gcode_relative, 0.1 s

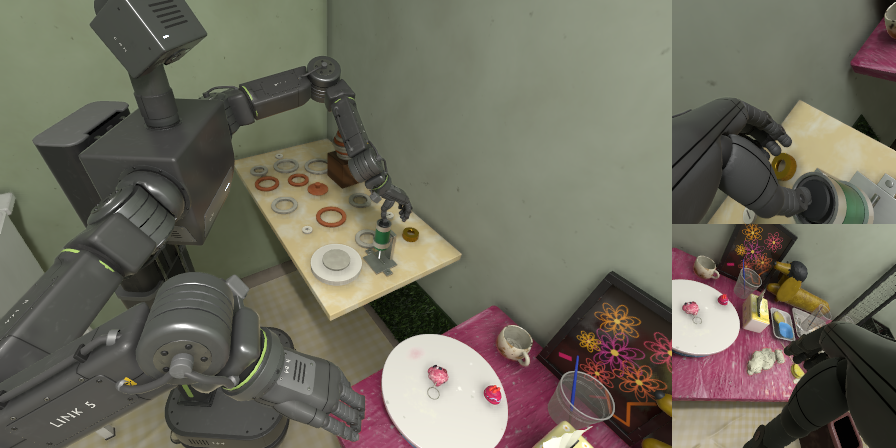R 382 -444 1146, 0 0 -100, 100 0 0, 81, tips 13 -10 103, 18 89 104, 3 90 105, -11 90 102, -24 88 86. L 551 148 956, 0 0 -100, -97 -26 0, 41, tips 12 -13 104, 18 -67 105, 3 -67 105, -10 -67 102, -23 -68 92. Base. Camera 410 -611 1574, -3 76 -65, 100 5 2

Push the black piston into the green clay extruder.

T1 G91 G1 X0.4 Y0.0 Z-0.1
T2 G91 G1 X0.0 Y0.0 Z0.0 A0.0 B0.0 C0.0 S42.2
